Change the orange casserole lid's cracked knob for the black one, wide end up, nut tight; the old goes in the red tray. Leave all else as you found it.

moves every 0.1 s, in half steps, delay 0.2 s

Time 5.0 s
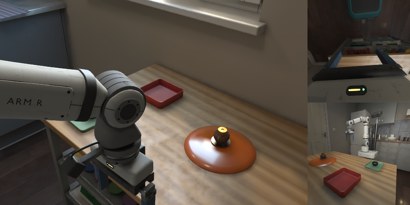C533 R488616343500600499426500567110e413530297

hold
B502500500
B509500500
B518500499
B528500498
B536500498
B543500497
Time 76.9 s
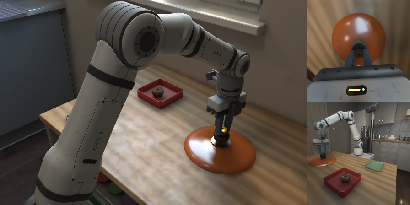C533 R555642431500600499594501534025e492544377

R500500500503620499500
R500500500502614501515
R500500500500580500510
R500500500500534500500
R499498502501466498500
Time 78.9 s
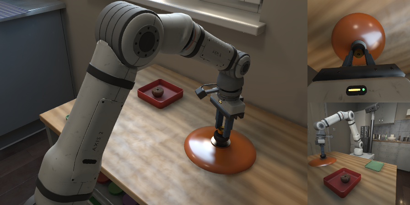C533 R555642431500600500447500585035e492544376

R500500500500380500500
R499498497501380498500
R501500498499378497500
R500500500499378497500
R499500502498380499500
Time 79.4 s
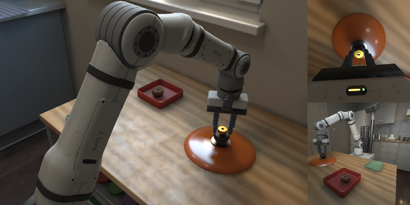C533 R555642431500600500400500497035e492544376

R500500500500380500500
R500500500500380500500
R500500500500378500500
R500498500499378497500
R500498500501380498500
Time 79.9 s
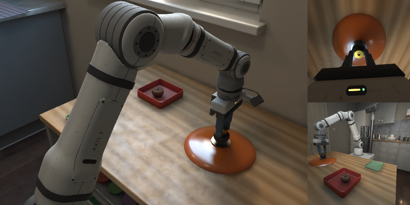C533 R555642431500600500452500412035e492544376

R500500500500380500500
R500500500500386500480
R500500500498420499500
R498498499501460498500
R500500500500486500500
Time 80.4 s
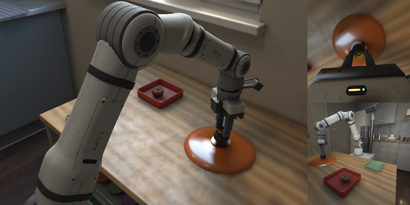C533 R555642431500600500543500410027e492544376

hold
R500500500500500500500
hold
hold
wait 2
R500500500500546500500
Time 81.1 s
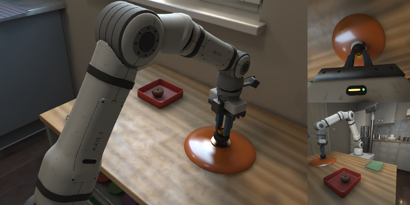C533 R555642431500600500549500413025e492544376

R500500500500594500500
R500500500500620500500
R500500500502620501500
R500500500502620501500
R499500502502622501500
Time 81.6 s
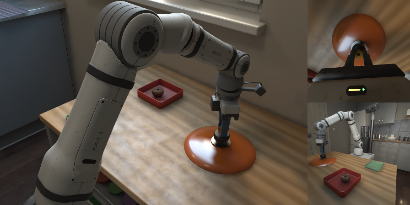C533 R555642431500600500480500402025e492544376

R499500502502622501500
R499500502502620501500
R499500502502620501500
R499500502502622501500
R499500502504622502500
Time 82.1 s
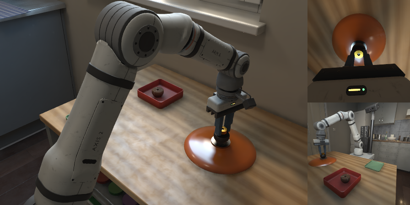C533 R555642431500600499405500468025e492544377

R499500502504620502500
R501500503502620501500
R501500503502622501500
R502500501502622501500
R502500501502622501500
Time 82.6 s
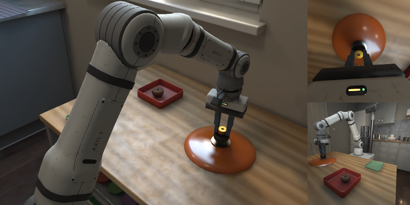C533 R555642431500600499424500565025e492544376

R502500501502620501500
R502500501502620501500
R502500501502622501500
R502500501502622501500
R502500501502622501500
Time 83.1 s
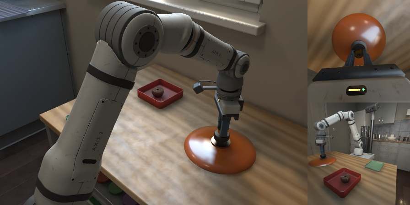C533 R555642431500600499518501598025e492544377

R502500501503620499500
R500500500503620499500
R500500500503622499500
R500500500503622499500
R500500500502622501500
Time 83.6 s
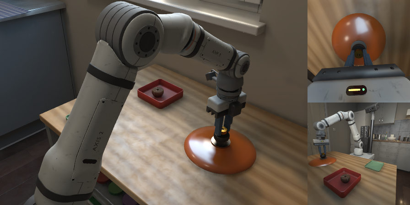C533 R555642431500600499594500534025e492544377

R500500500502620501500
R500500500502614501514
R500500500502580501510
R500500500500534500500
R500500500500466500500
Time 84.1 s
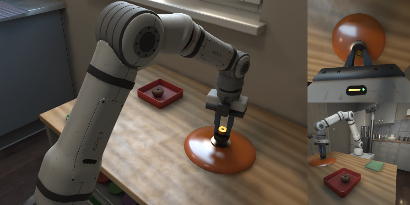C533 R555642431500600500582500443033e492544376

R500500500501414498500
R500500500501384498500
R500498500500380500500
R500498500498378499500
R500500500500380500500
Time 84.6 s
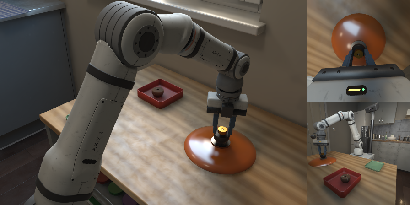C533 R555642431500600500600500505035e492544376

R498500499500380500500
R500500500500380500500
R500500500499378497500
R500500500501378498500
R500498500500378500500
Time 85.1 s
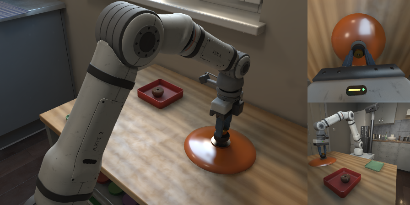C533 R555642431500600500546500589035e492544376

R500498500498380499500
R500500500498380499500
R500500500500380500500
R501500498500378500500
R500500500501378498500
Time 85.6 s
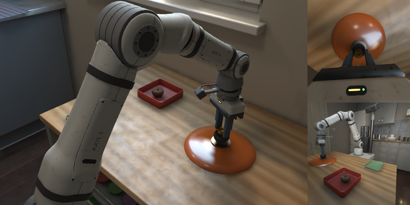C533 R555642431500600500447500585035e492544376

R498500499499378497500
R500500500498380499500
R500498500498380499500
R500498500500380500500
R500500500501378498500
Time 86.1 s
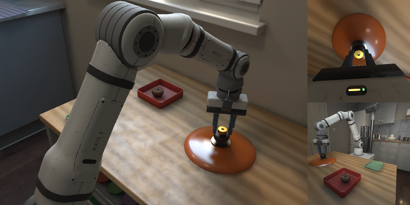C533 R555642431500600500400500497035e492544377

R500500500501378498500
R500500500498380499500
R500498500498380499500
R500500500500380500500
R500500500501378498500
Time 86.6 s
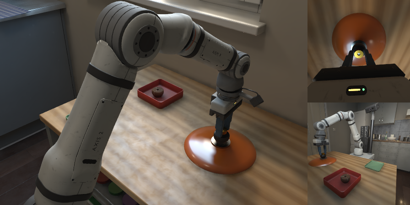C533 R555642431500600499452500412035e492544377

R500500500501378498500
R500500500498386499480
R500500500500422500500
R500500500500460500500
hold
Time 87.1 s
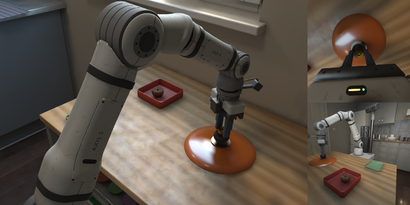C533 R555642431500600500543500410034e492544377

R498498499500496500500
hold
hold
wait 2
R498498499500546500500
R498498499500594500500
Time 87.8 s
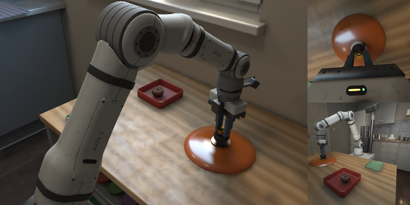C533 R555642431500600500549500413027e492544376

R498498499500620500500
R498498499502622501500
R499498502502622501500
R499498502502624501500
R499498502502622501500
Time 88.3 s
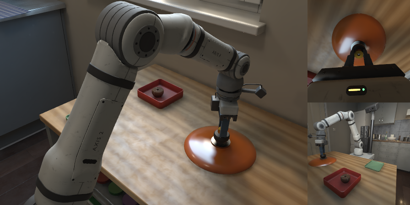C533 R555642431500600500471500404027e492544376

R499498502502622501500
R499498502502622501500
R499498502502622501500
R499498502502622501500
R499498502502622501500
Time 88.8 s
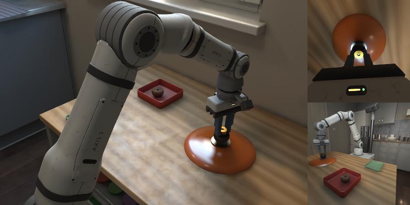C533 R555642430500600499403500477027e492544376

R501498503502624501500
R501498503502622501500
R501498503502622501500
R502498501502620501500
R502498501502620501500
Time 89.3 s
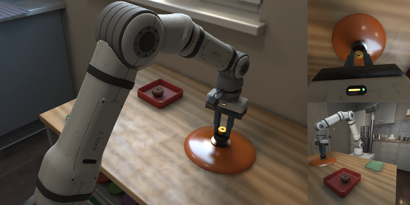C533 R555642431500600499432501573026e492544377

R502498501502620501500
R502498501502622501500
R502498501502622501500
R502498501503622499500
R502498501503622499500
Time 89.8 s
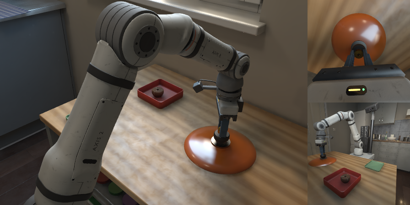C533 R555642431500600499529501596026e492544377

R502498501500620500500
R500498500502620501500
R500498500502622501500
R500500500500622500500
R500500500500620500500
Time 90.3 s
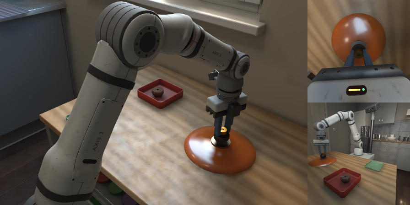C533 R555642431500600500597500524026e492544376

R500500500500614500515
R500500500500580500509
R500498500500534500500
R500498500500468500500
R500500500500414500500
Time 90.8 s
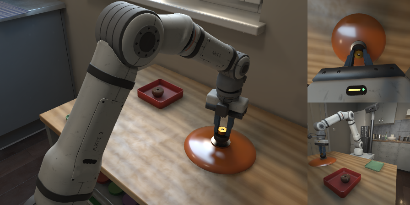C533 R555643431500600500581500441035e492544377

R500500500500384500500
R500500500500378500500
R498498499500380500500
R498500499501380498500
R500500500501378498500
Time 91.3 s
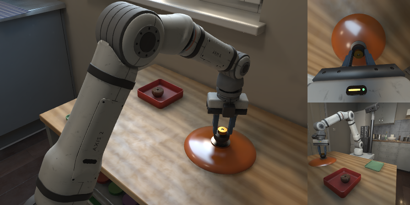C533 R555642431500600500599500515035e492544377

R501500498498378499500
R501500498498380499500
R500500500498380499500
R500498500500378500500
R500498500500378500500
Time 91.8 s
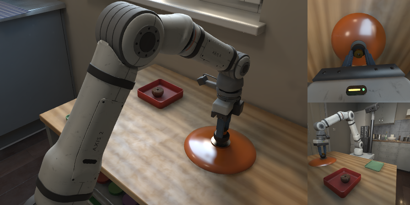C533 R555643431500600500537500593035e492544376

R500500500500380500500
R500500500501380498500
R500500500499380497500
R500500500498378499500
R500500500498378499500
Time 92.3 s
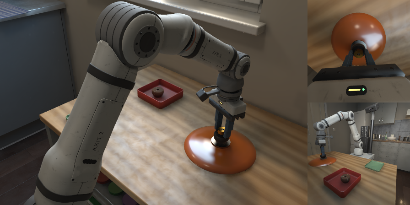C533 R555642431500600500438500579035e492544376

R500500500500378500500
R498498499500380500500
R498498499500380500500
R500500500499380497500
R500500500501380498500
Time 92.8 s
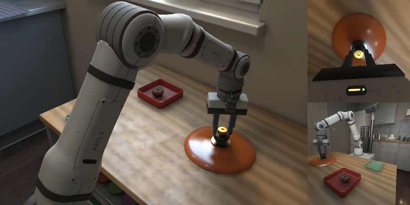C533 R555642431500600500401500486035e492544377

R500500500501378498500
R500500500500378500500
R500500500498378499500
R500498500499380497500
R500500500501380498500
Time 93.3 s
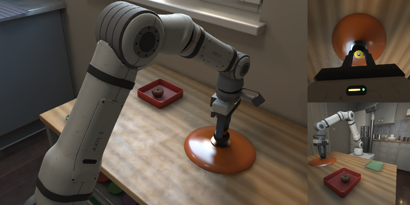C533 R555642431500600500462500408035e492544377

R500500500500386500480
R500500500500420500500
R500498500500460500500
R498498499500488500500
hold
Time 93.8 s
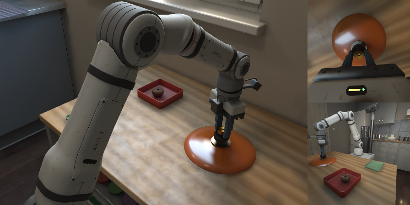C533 R555643431500600500546500411030e492544376

hold
hold
hold
R500498500500544500500
R500500500500590500500
R500500500500616500500
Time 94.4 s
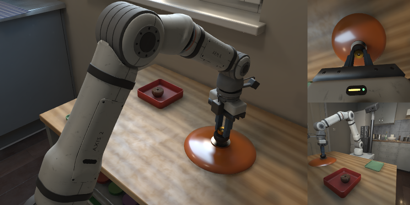C533 R555643431500600500541500409027e492544376

R500500500500618500500
R500500500502618501500
R500500500502618501500
R500500500502618501500
R500500500502618501500
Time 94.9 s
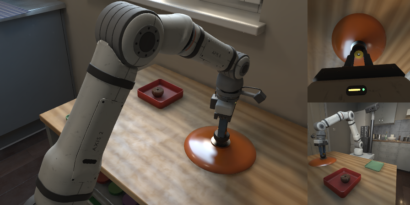C533 R555643431500600500444500417027e492544376

R500500500502618501500
R500500500502618501500
R500500500502618501500
R500500500502618501500
R500500500501618503500
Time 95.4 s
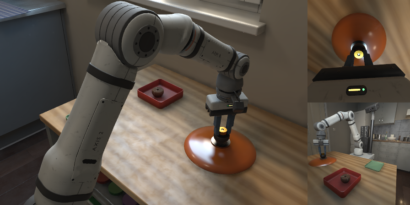C533 R555643431500600500400500504027e492544376

R500500500501618503500
R500500500501618503500
R500500500502618501500
R500500500502618501500
R500500500502618501500
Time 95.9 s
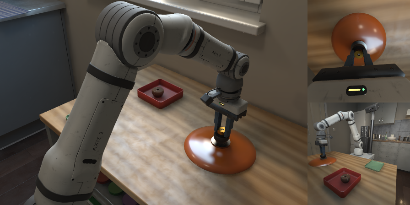C533 R555643431500600499450501587027e492544377

R500500500502618501500
R500500500502618501500
R500500500502618501500
R500500500502614501500
R500500500503594499500
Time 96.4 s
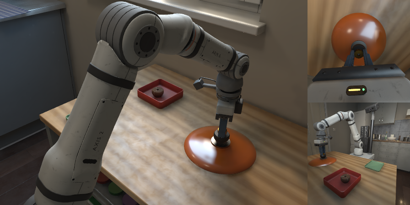C533 R555643431500600499548501588027e492544377

R500500500503570499500
R500500500503554499500
R500500500502552501500
R500500500500552500500
R500500500500550500500
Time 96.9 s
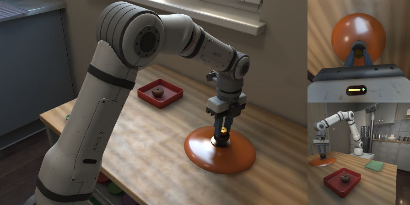C533 R555643431500600500590500543027e492544377

R500500500500538500500
R500500500500528500500
R500498500500520500500
R500498500500518500500
R500498500501518498500
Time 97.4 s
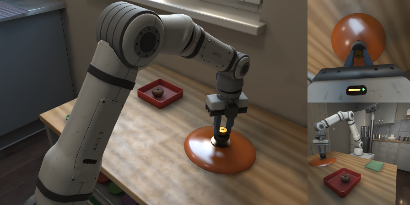C533 R555643431500600499599500515027e492544377

R500500500501520498500
R500500500500530500500
R500500500500542500500
R500500500502550501500
R500500500502550501500
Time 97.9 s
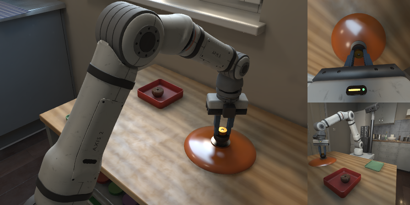C533 R555643431500600500600500492026e492544377

R500500500500552500500
R500500500500494500500
hold
hold
hold
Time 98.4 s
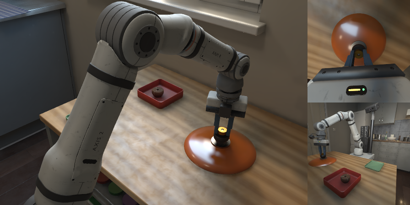C533 R555643431500600500597500477025e492544376

hold
R500500500500498500515
R500496500500498500540
R500484500500498500540
R498464499500498500533
R494442495
